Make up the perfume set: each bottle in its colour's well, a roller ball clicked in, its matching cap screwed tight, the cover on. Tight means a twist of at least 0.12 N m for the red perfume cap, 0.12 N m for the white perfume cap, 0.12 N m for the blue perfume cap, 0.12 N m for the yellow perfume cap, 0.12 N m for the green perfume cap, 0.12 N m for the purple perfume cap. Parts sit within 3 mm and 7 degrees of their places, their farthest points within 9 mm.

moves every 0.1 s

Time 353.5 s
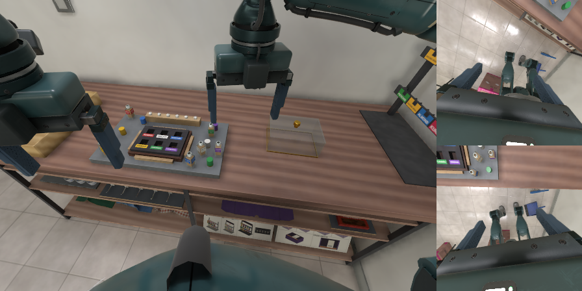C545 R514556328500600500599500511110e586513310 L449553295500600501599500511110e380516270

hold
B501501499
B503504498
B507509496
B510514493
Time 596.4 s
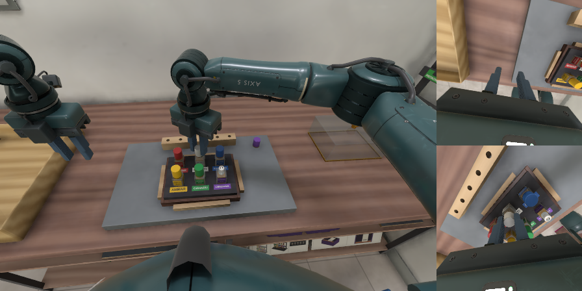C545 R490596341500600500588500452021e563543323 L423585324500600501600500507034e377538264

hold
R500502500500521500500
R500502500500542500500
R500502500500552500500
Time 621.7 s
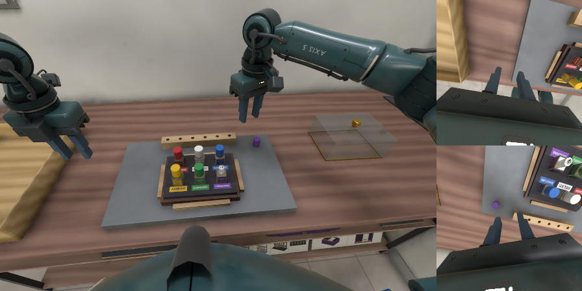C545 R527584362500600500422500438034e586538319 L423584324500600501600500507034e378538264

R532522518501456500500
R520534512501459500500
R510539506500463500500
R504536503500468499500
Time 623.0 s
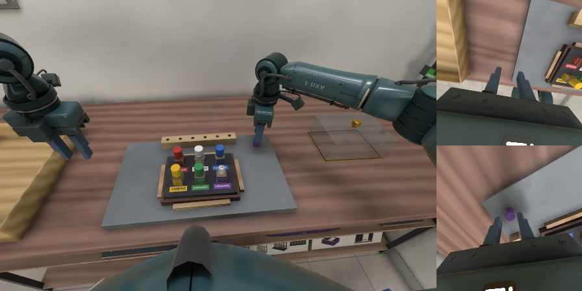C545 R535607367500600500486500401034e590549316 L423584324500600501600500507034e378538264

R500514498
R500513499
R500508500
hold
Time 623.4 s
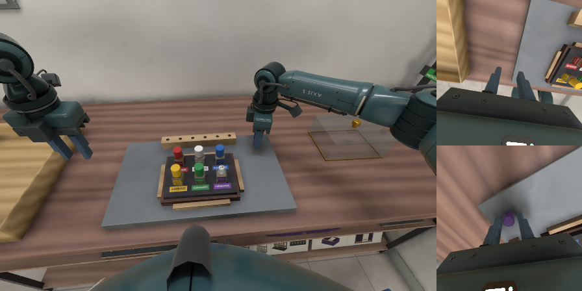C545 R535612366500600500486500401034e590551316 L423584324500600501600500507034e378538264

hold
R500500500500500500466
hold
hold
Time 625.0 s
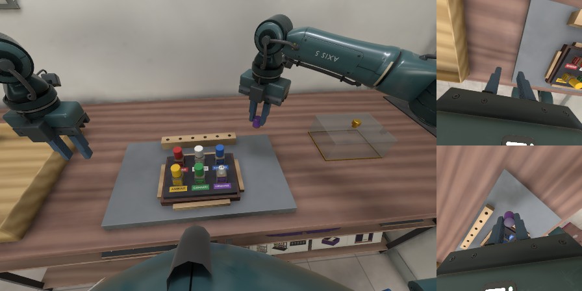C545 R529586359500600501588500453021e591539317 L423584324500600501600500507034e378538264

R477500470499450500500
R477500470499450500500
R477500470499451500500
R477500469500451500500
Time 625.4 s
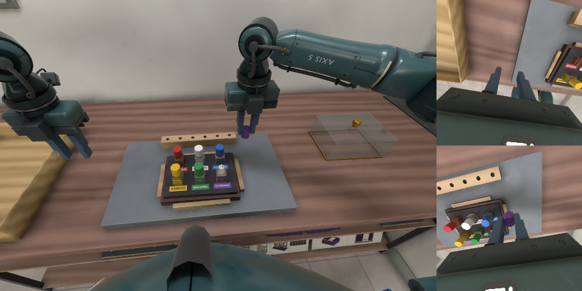C545 R517580345500600500598500521021e585534314 L419579324500600501600500505034e373533265

R477501469500451500500
R477501470500451500500
R478501471500453500500
R480502473500455500500
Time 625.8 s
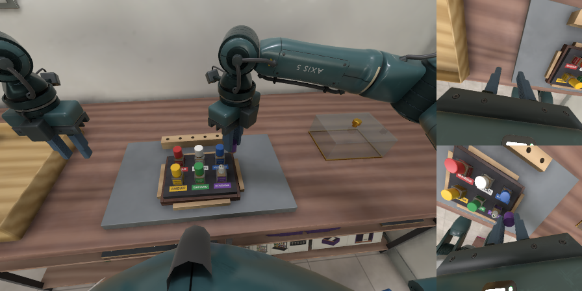C545 R507581332500600500562499579021e580534316 L419579324500600501600500505034e373533265

R484507479500466500500
R489512486500479500500
R495511493499490500500
hold
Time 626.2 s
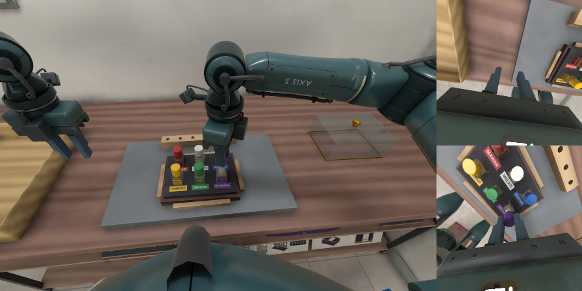C545 R502585326501600500530500595021e576537317 L419579324500600501600500505034e373533265

hold
hold
hold
R499502500
R499504500501500500500
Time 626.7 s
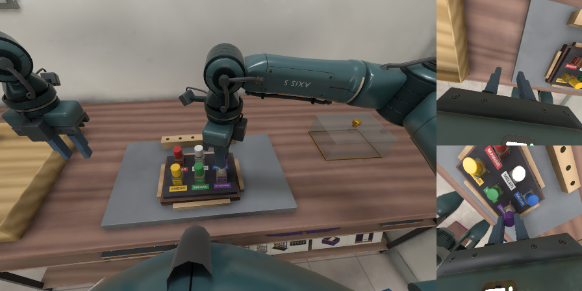C545 R502585325500600500530500595021e576537317 L419579324500600501600500505034e373533265

R499505500
R500505500
R500506500
R500506500
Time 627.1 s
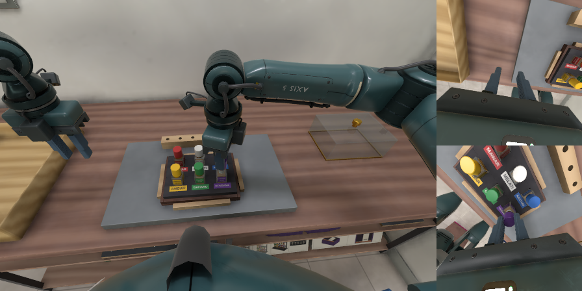C545 R502588325501600501530499595021e576538317 L419579324500600501600500505034e373533265

R500506500
R500506500
R500506500
R500505500
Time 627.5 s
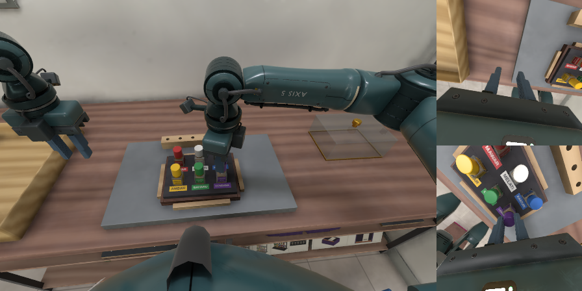C545 R502590325501600501530499595021e576539317 L419579324500600501600500505034e373533265

R500503500
R500502500
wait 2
R500502500500523500500
R500502500500546500500
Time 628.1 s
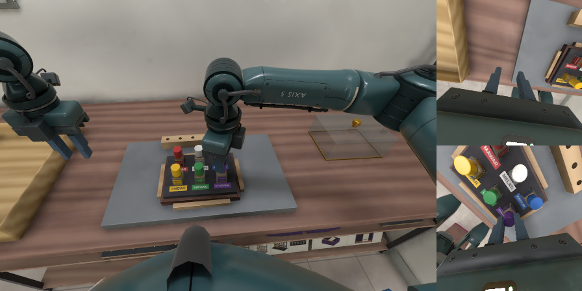C545 R502590326501600501540499592021e576540317 L419579324500600501600500505034e373533265

R500501500500558500500e500499500
R500501500500559501500
R500501500500559501500
R500501500500559501500
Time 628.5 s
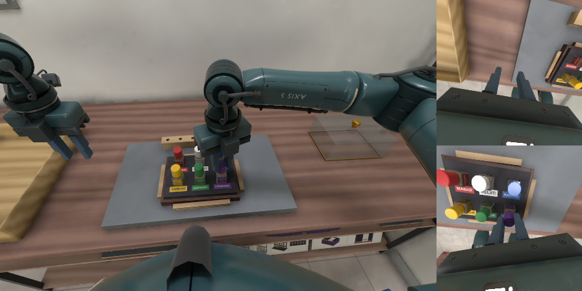C545 R506595327500600501594499534021e580545320 L423584324500600501600500507034e378538264

R500501500499558500500
R500501500499559500500
R500501500500559500500
R500501500500559500500
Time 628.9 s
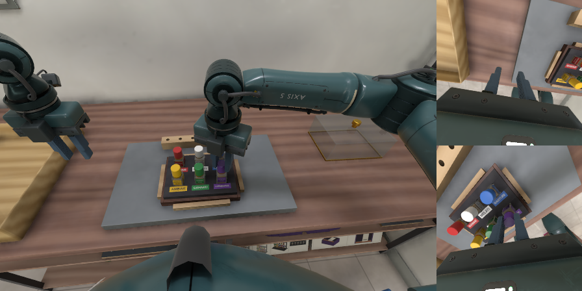C545 R506595327501600500588500453021e580545320 L423584324500600501600500507034e378538264

R500501500500558500500
R500501500500558500500e501498500
R500501500500558500500
R500501500500559500500
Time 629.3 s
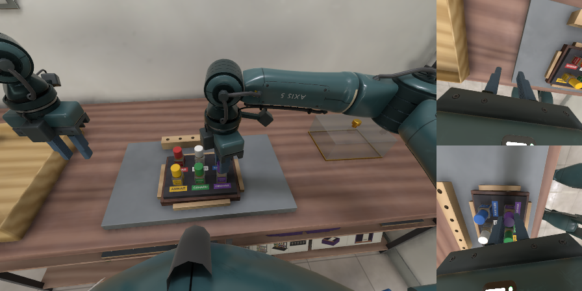C545 R506595327500600500525500403021e580545320 L423584324500600501600500507034e378538264

R500501500500559500500
R500501500500559500500
R499501500500558500500
R499501500500558500500
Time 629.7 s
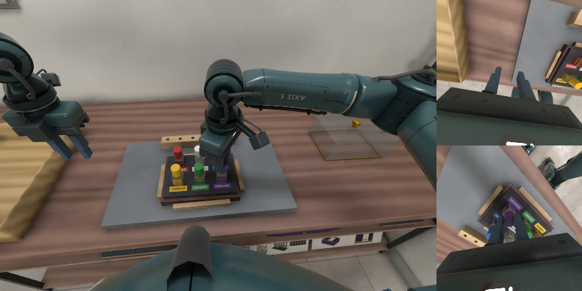C545 R506595327501600501445501416021e580546320 L423584324500600501600500507034e378538264

R499501500500559500500
R500501500500559501500
R500501500500558501500
R500501500499558501500
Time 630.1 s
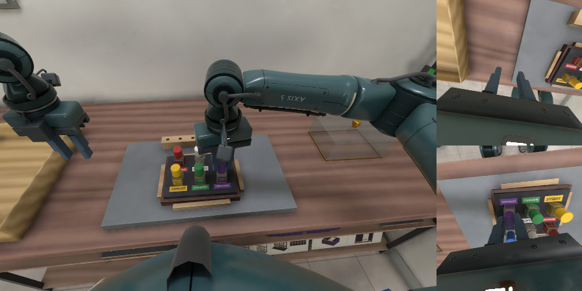C545 R506595327501600501401501484021e580547320 L423584324500600501600500507034e378538264

R499501500499559500500
R499501500500559500500
R499501500500558501500
R500501500500558501500
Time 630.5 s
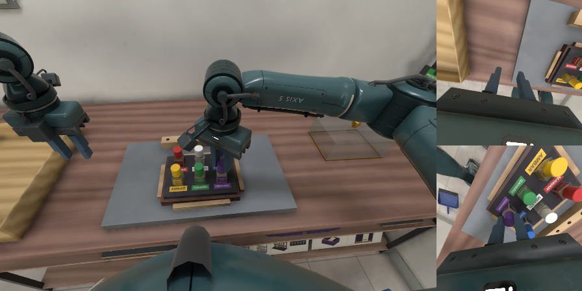C545 R506595327501600501422500562021e580548320 L423584324500600501600500507034e378538264

R499501500500559501500
R499501500500555501500e499500500
R499501500500535501500
R500501500500514501500
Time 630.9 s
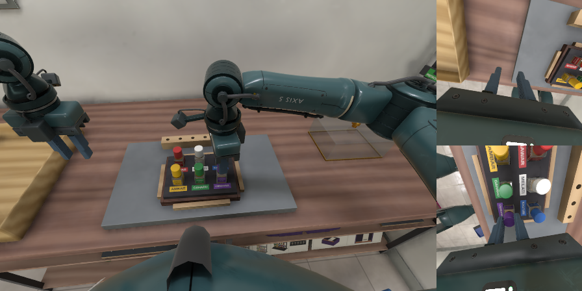C545 R506595327501600501482500598021e580549320 L423584324500600501600500507034e378538264

hold
hold
R499501500500500500510
R499501500500500500508
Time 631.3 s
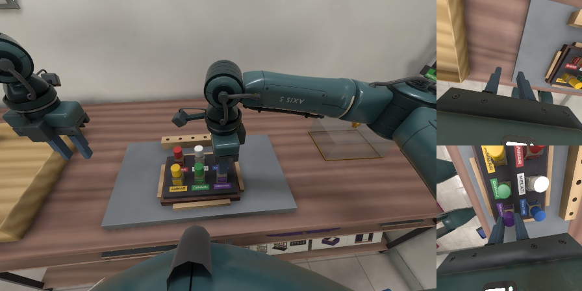C545 R506595327501600501485499599022e580549320 L423584324500600501600500507034e378538264

hold
hold
R500499501500496501500
R500499501500476500500
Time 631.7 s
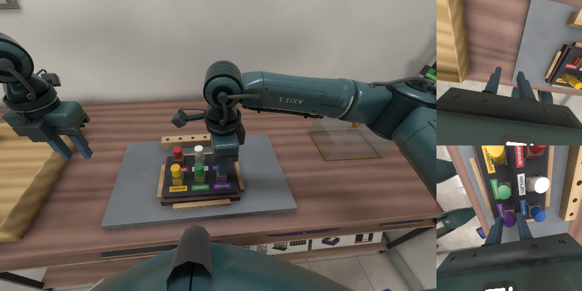C545 R506596327500600501483499598029e580549320 L423584324500600501600500507034e378538264

R500499500500455500500
R500499500500444500500
R500499500500442500500
R500500500500441500500
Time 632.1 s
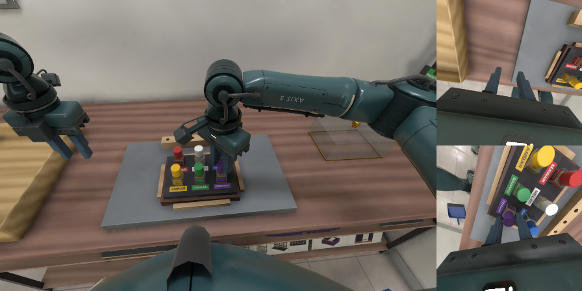C545 R506595327500600500422500563029e580548320 L423584324500600501600500507034e378538264

R500500500500441500500
R500500500500441500500
R500500500501442500500
R500500500501442500500
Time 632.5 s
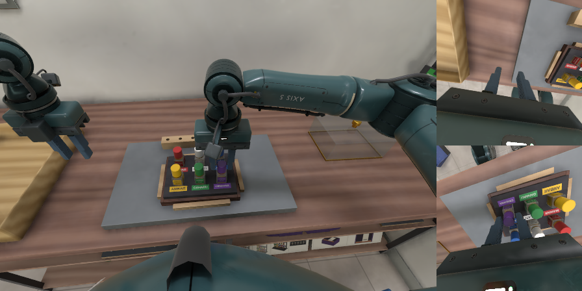C545 R506595327500600500401500484029e580547320 L423584324500600501600500507034e378538264

R500500500500442500500
R500500500500441500500
R500500500500441500500
R500500500500441500500
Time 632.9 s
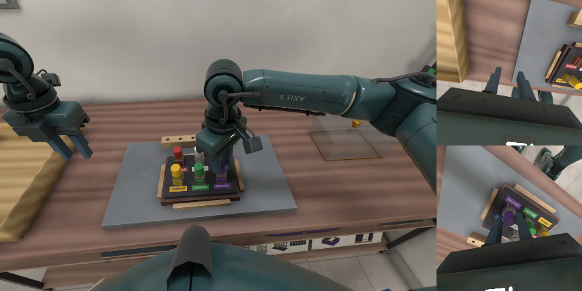C545 R506595327500600500445500416029e580547320 L423584324500600501600500507034e378538264

R500500500500442500500
R500500500501441500500
R500500500501441500500
R500500500500441500500e502495500
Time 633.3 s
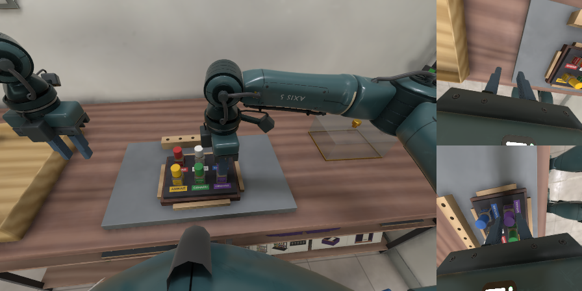C545 R506595327500600501526501403029e580546320 L423584324500600501600500507034e378538264

R500500500500442500500
R500500500500442500500
R500500500500441500500
R500500500500441500500
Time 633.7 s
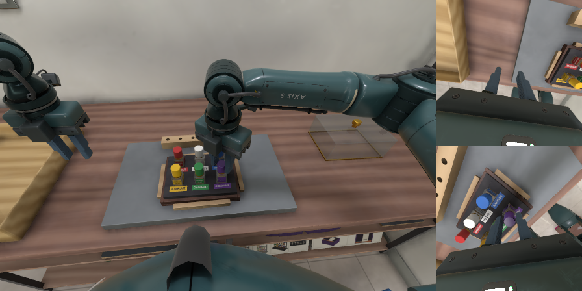C545 R506595327500600500589500454029e580545320 L423584324500600501600500507034e378538264

R500500500500442500500
R500500500500441500500
R500500500500441500500
R500500500501441500500
